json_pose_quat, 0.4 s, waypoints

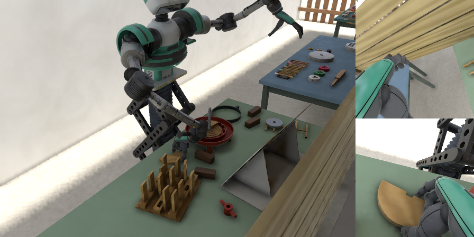R 315 -273 777, -8 -24 -97, -94 34 -1, 37, tips 15 13 124, 15 86 126, 6 44 69, -10 40 61, -21 39 55. L 485 457 1193, -1 0 -100, -94 -34 1, 96, tips 15 32 111, 21 -125 111, 4 -125 113, -12 -126 108, -30 -122 88. Base. Camera 1065 -1177 1695, -54 66 -52, 78 62 -3
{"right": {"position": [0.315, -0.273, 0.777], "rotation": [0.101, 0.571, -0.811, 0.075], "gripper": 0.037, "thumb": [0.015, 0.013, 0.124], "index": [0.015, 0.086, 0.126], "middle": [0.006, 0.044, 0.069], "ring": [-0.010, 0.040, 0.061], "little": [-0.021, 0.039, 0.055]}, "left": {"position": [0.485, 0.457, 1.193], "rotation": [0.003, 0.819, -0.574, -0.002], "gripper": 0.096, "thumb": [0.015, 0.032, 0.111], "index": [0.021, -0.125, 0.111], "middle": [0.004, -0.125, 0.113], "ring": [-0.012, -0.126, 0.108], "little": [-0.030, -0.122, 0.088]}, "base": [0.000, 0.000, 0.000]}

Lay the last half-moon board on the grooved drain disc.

{"right": {"position": [0.315, -0.273, 0.782], "gripper": 0.022, "thumb": [0.017, 0.038, 0.119], "index": [0.017, 0.060, 0.122], "middle": [0.006, 0.044, 0.064], "ring": [-0.010, 0.041, 0.058], "little": [-0.021, 0.040, 0.052]}, "left": {"index": [0.021, -0.125, 0.112], "middle": [0.004, -0.125, 0.112], "ring": [-0.012, -0.127, 0.109]}}
